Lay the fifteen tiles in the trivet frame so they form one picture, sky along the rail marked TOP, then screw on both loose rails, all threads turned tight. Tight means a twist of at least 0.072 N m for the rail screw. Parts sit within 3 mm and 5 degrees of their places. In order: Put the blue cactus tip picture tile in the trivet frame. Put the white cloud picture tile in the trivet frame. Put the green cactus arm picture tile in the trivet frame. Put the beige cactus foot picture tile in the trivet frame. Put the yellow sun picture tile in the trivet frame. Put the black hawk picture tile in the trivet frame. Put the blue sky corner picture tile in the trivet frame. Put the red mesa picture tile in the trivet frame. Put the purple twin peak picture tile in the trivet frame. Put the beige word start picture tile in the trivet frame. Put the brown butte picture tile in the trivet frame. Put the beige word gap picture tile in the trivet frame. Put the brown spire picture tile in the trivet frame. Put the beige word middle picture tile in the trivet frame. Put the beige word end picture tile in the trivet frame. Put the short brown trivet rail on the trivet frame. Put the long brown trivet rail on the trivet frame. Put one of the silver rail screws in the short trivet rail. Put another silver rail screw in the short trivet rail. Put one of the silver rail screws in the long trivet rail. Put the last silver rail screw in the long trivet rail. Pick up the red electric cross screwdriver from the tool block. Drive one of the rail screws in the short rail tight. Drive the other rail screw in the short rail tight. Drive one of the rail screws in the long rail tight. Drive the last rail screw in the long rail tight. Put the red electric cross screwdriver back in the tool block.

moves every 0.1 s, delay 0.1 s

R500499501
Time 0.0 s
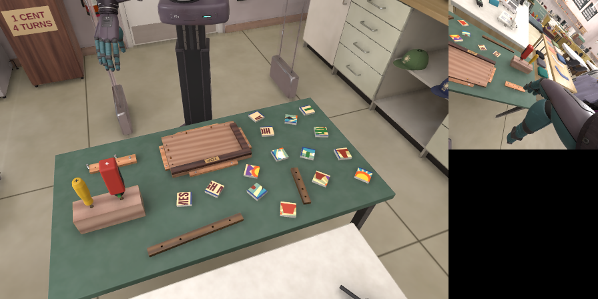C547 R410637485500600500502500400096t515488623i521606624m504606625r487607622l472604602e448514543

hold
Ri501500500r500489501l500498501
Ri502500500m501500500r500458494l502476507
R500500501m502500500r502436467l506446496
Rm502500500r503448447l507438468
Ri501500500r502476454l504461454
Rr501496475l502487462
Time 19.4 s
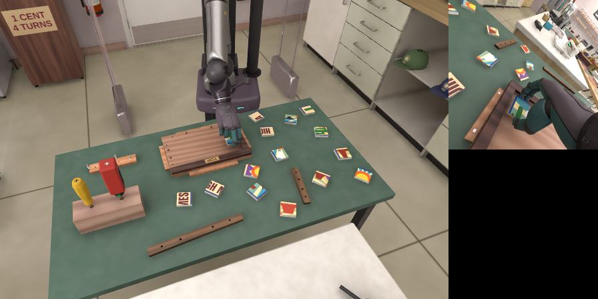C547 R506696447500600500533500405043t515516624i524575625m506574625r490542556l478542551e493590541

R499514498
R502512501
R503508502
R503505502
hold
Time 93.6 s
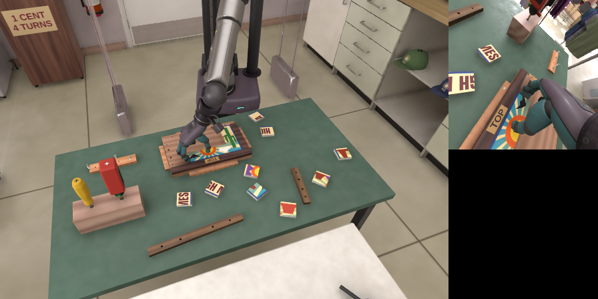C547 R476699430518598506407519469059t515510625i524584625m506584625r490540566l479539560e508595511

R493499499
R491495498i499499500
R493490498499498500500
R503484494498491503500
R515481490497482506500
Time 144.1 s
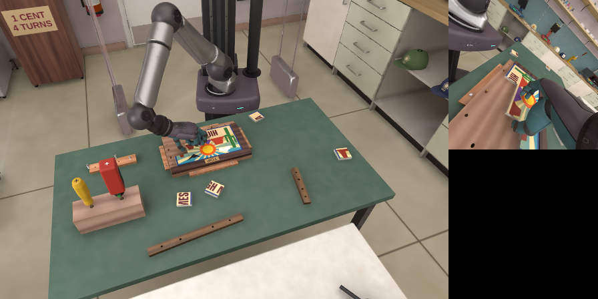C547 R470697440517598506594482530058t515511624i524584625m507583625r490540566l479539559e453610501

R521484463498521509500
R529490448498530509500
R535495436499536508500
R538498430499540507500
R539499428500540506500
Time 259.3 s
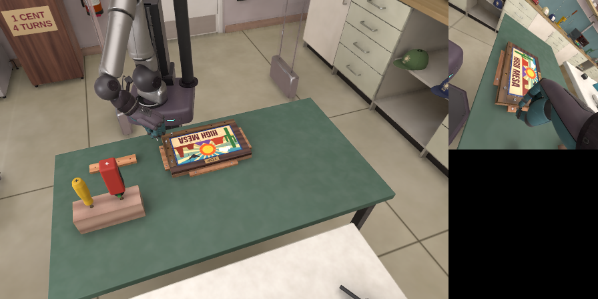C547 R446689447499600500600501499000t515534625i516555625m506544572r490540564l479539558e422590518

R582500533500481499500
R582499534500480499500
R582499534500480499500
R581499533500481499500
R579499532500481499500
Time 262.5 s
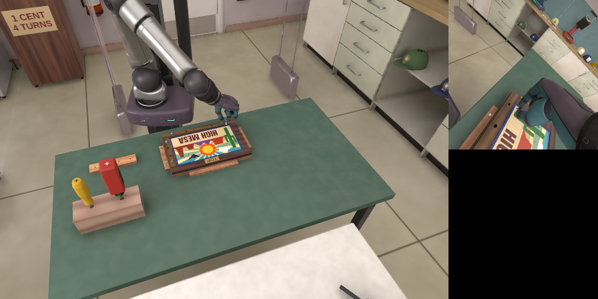C547 R501692469500600500590500543000t515534625i516555625m506544572r490540564l479539558e419592499

R492503517
R494503512
R497503507
R499503503
R501503501
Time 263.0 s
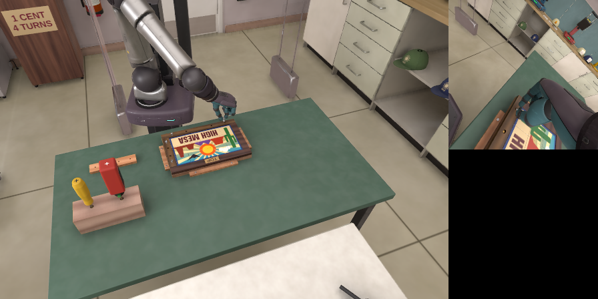C547 R499693474500600500590500543000t515534625i516555625m506544572r490540564l479539558e419591504

R501504500
R502505499
R501505499
R500506500
R499506501
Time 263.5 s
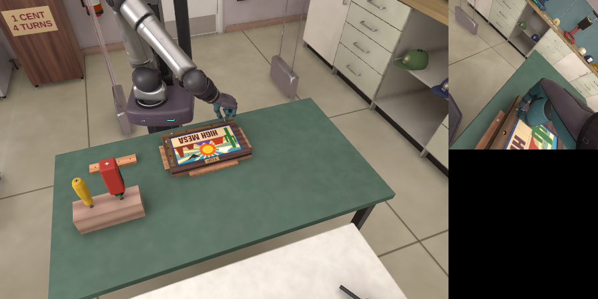C547 R500695474500600500590500543000t515534625i516555625m506544572r490540564l479539558e419591500

R498506501
R498504501
hold
hold
hold
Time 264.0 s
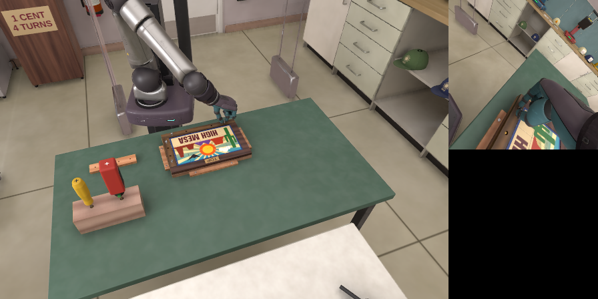C547 R500697474500600500590500543000t515534625i516555625m506544572r490540564l479539558e419592499

Ri500499500
Rt500501500
Rt500499500i500501500
Rt500496500i500503500
Rt500494500i499505500
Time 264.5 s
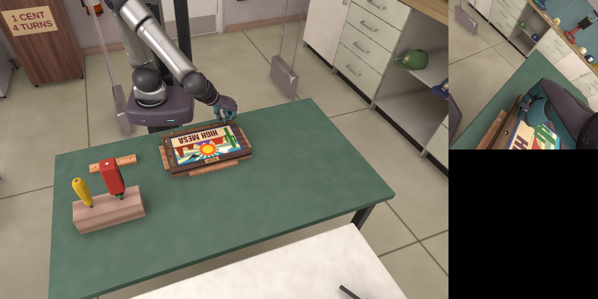C547 R500697474500600500590500543001t515533625i516556626m506543572r490540564l479539558e419592499

Rt500496500i499507500m500500501r500500501l500500501
Rt500499500m500500502r500500502
Rl500500502
hold
Rm500500501
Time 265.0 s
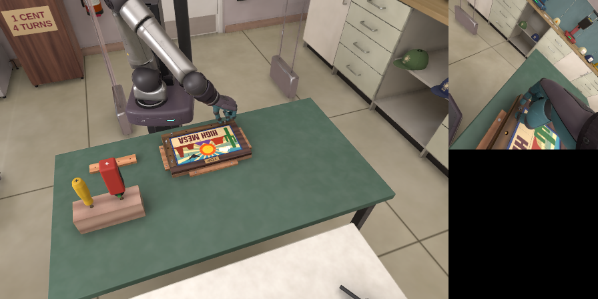C547 R500697474500600500590500543008t515530625i515563625m506544574r490540566l478539559e419592499

R499498501
R499496501
R499493501
R499490500
R499485500
R499475500
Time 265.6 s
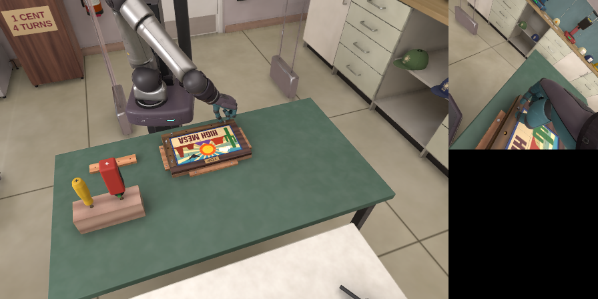C547 R500694474500600500590500543009t515530625i515563625m506544574r490540566l478539560e419591502

R499467501
R499471501
R499481501
hold
hold
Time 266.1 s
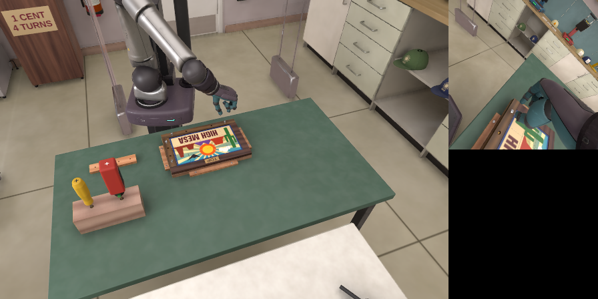C547 R500686474500600500590500543009t515530625i515563625m506544574r490540566l478539560e420590510

hold
R498499501
hold
hold
hold
Rt500496501i500506502m500500504
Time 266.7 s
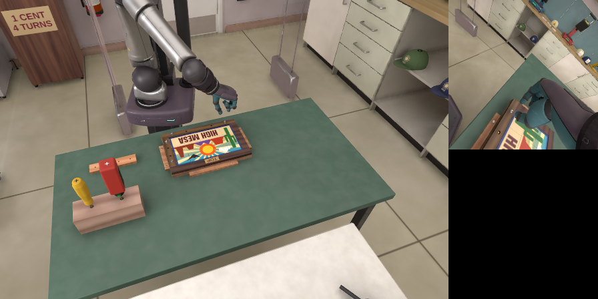C547 R500685474500600500590500543009t515530625i515563625m506544574r490540566l478539560e420590511

Rt500483502i501519502m499504521
Rt500469501i503532501m498526543
Rt500464498i506534498m497548546
Rt500473496i506525496m501557529
Ri506512497m502537508
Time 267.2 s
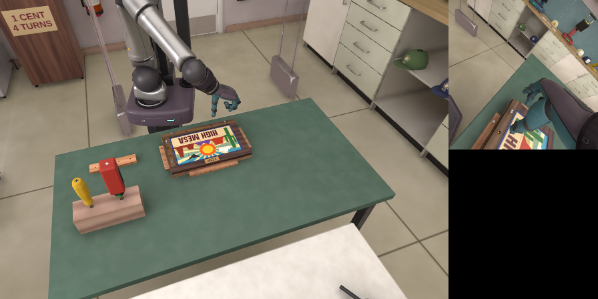C547 R500685474500600500590500543085t515494625i521601626m504586626r490540566l478539560e420590511

Rm503520499
hold
hold
R499496500e500496500
R499489500e500489500
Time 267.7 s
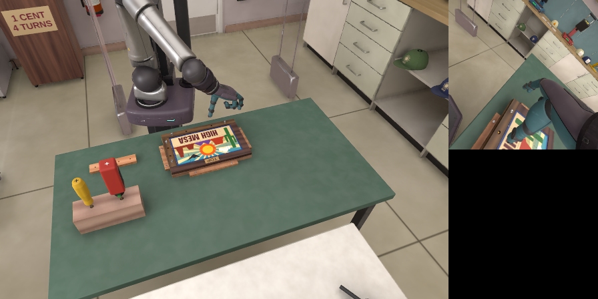C547 R500685474500600500590500543096t515488623i524606624m507606625r490540566l478539560e420590511

R499479500e500481501
R499470501e500475504
R499466501e500472505
R499467501e500471504
R499468501e500471502
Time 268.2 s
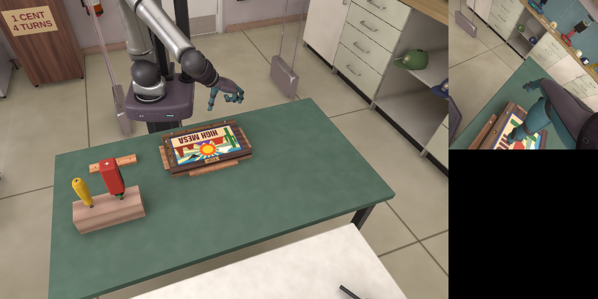C547 R500675474500600500590500543096t515488623i524606624m507606625r490540566l478539560e420582512

R499471500e500471500
R499471500e500471499
R499471500e500471499
R499472500e500471499
R498476500e499471495
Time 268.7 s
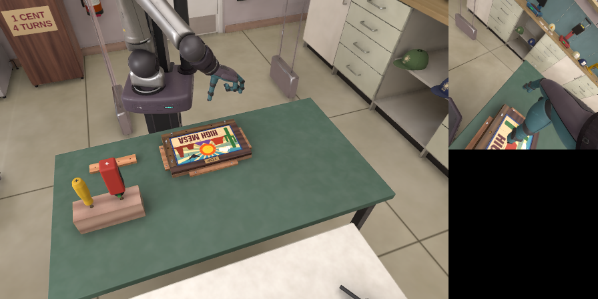C547 R500664474500600500590500543096t515488623i524606624m507606625r490540566l478539560e420571512

Re499478494
R499492501
hold
hold
hold
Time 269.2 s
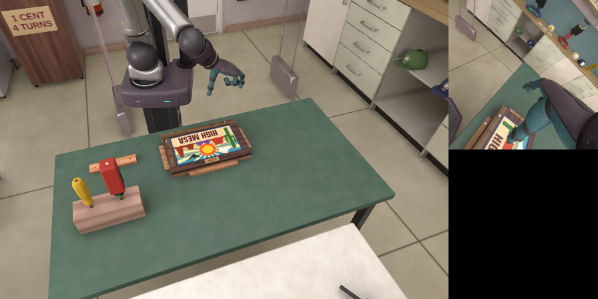C547 R500660474500600500590500543096t515488623i524606624m507606625r490540566l478539560e420565510

hold
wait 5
R492497493500504500500t500516501i500488501m500487500
R485495484500508500500
R473491469500516500500t500515500i500487500m500487500
R464488457500523500500t500510500i500489500m500487501
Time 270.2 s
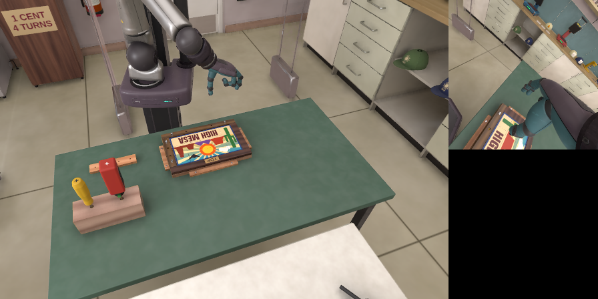C547 R498660472500600500592500539077t515502624i524594625m507594625r490540566l478539560e420565512

R455485446500529500500t500507500i500495500m500494500
R450483439500532500500i500495500m500495500
R447482435499534500500i500499500
R445481434500534500500t500502500r500500499l501500499
R444482434499535500500i500499500r500499500l501500500
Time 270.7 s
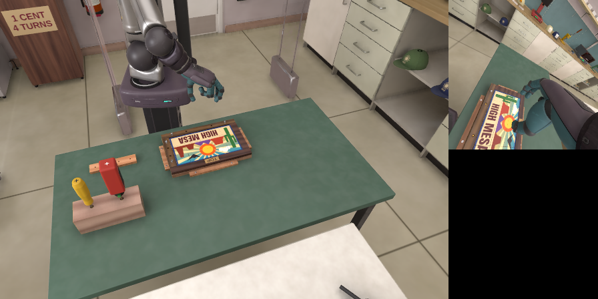C547 R479653448500600500600500497060t515510624i524586625m507585625r490540566l479539559e422565519

R444481434500535500500t500502500m500499500r500500499l500500499
R444482434500535500500r500500501l500500501
R444482433500535500500t500499500i500498500m500498500
R444484433499535500500
R444486432499535500500
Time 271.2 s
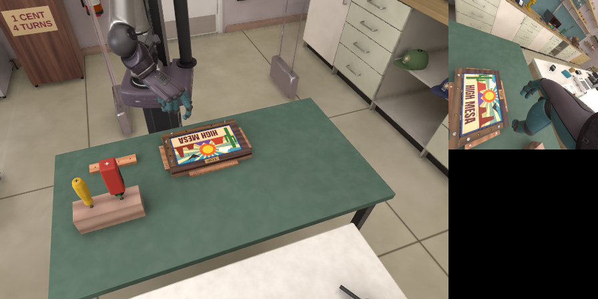C547 R458647422501600501588500453058t515511624i524584625m507584625r490540566l479539560e420565514

R444489432499536500500
R444492432500536500500
R445496432500536501500
R445498433499535501500e482508461
R449500437499533501500
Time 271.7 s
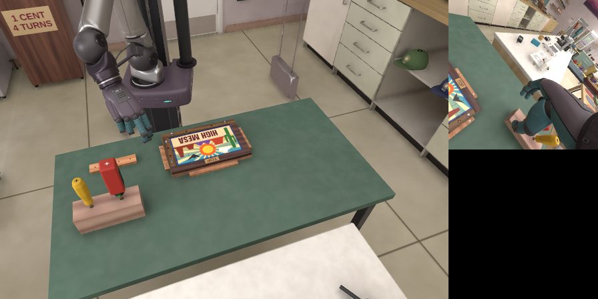C547 R439644399501600501561500421058t515511624i524584625m507583625r490540566l479539560e415566504

R454501443499530500500
R464501456499524500500
R475501469499517500500
R486500483499510501500
R493499492
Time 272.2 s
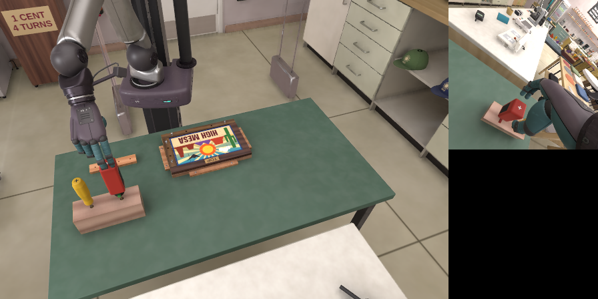C547 R423645380501600500530500405058t515511624i524584625m507583625r490540566l479539560e411570490

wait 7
R500500502
hold
hold
hold
R500505500500498500500
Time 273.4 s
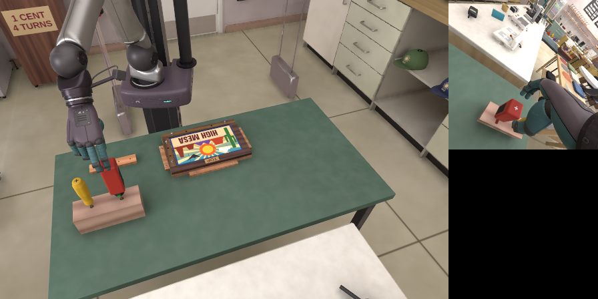C547 R423645379500600500528500404058t515511624i524584625m507583625r490540566l479539560e411570490

R500512500500495500500
R499522500
R499530500
R499535501
R500536501
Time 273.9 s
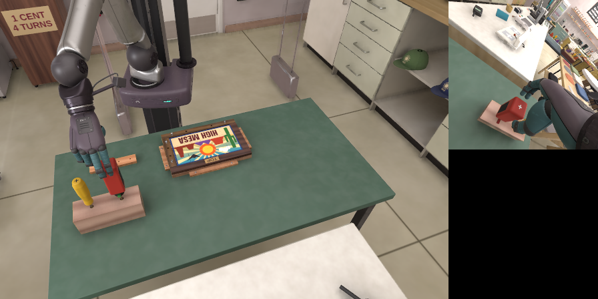C547 R423653379500600500532500405058t515511624i524584625m507583625r490540566l479539560e409571487

R500531501
R500523501
hold
R500506501
hold
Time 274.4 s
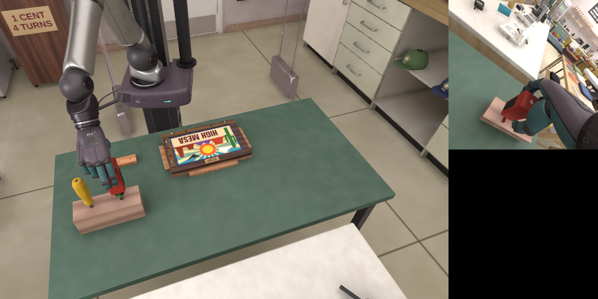C547 R423661378500600500533500405058t515511624i524584625m507583625r490540566l479539560e407572484

hold
hold
Rt500505500i500495500m500495500
hold
Rt500505500i500495500m500495500
Rt500504500i500495500m500495500
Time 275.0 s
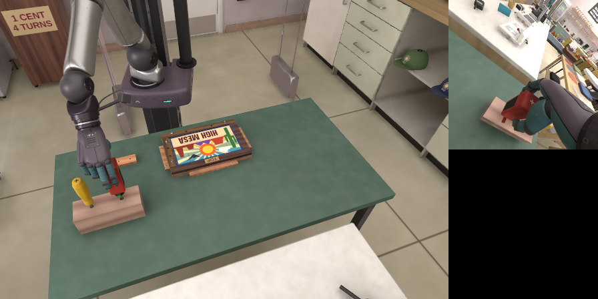C547 R423662378500600500533500405049t515515624i524579625m507579625r490540566l479539560e407572484

Rt500504500i500495500m500495500
Ri500495500m500495500
Rt500504500i500495500m500495500
Rt500504500i500495500m499500500
Rt500501500i500499500m500499500
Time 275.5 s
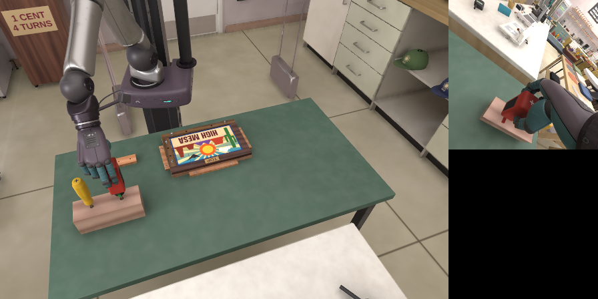C547 R423662378500600500533500405040t515519624i524573626m506574625r490540566l479539560e407572484

Rt501516497i499493499m500492498r500500498l500500498
Rt503532491i498484496m500484495r500500497l501500497
Rt505542484i497478494m499480492
R499498501i498479493m499480492r500500497l501501497
R499490501t505542483i498476493m499478492r500500497
R499480501l500500498
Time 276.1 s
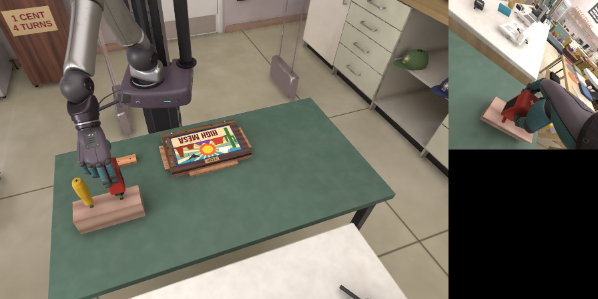C547 R423662379500600500533500405036t515521624i524572625m507572625r490540562l479540556e407572484

R499468501r500500497l500500498
R500460501
R500455501t505543482m498478491r500501497l500501498
R501454503500499500500
R508459512500495500500r500501498l500501498
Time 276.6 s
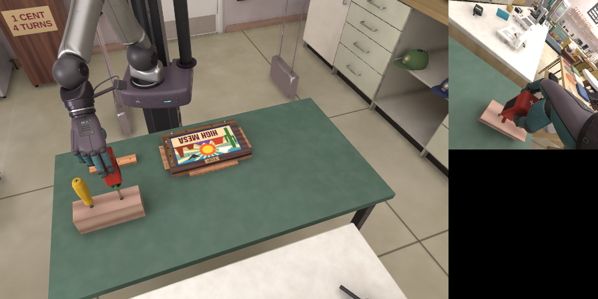C547 R423648378500600500533500405035t515521624i525572626m507572625r490541558l479540553e409570488

R517467524500490499500
R528479537500485499500
R536489547500481500500r500501499l500501499
R541497553500479500500
R543501555500478500500
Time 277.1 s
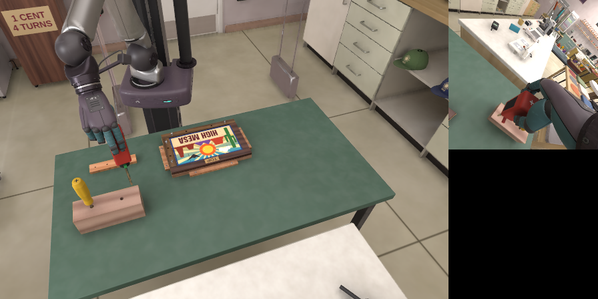C547 R433640391500600500549500413035t515521624i525572626m506572625r490542557l478542551e413567499

R543505556500477500500r499501499
R543508555500477500500
R542514554500478500500
R541518553501478500500
R539522551501479500500
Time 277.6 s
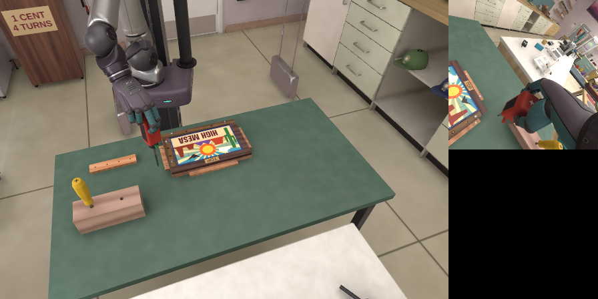C547 R450644411500600499572500431035t515521624i525572626m506572625r490542556l478542551e418565512

R536523547501481499500
R529520538500485499500
R520515528500489499500
R512508517
hold
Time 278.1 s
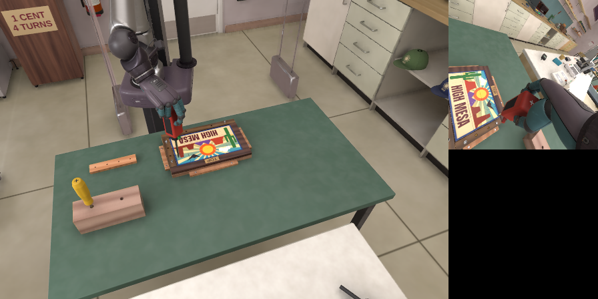C547 R461652425500600500585500447035t515521624i525572626m506572625r490542556l478542551e421565516

hold
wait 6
R498499500
hold
hold
hold
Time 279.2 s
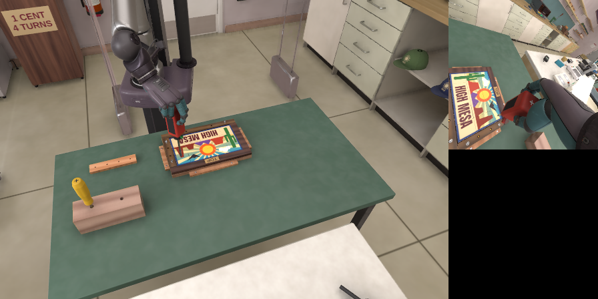C547 R461652425500600500585500447035t515521624i525572626m506572625r490542556l478542551e421565516

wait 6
R490499500
R481500499
R475501498
R477501498
R483501499
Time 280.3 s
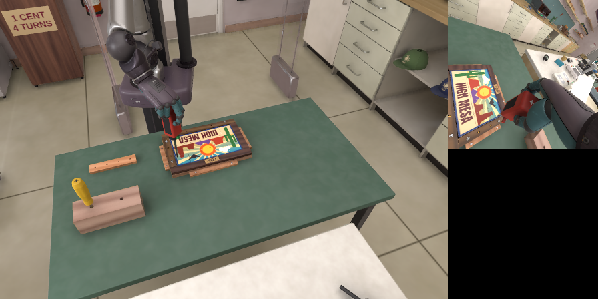C547 R456653425500600500585500447035t515521624i525572626m506572625r490542556l478542551e421565516

R490502499
hold
R498502500
R499502500
R500503500
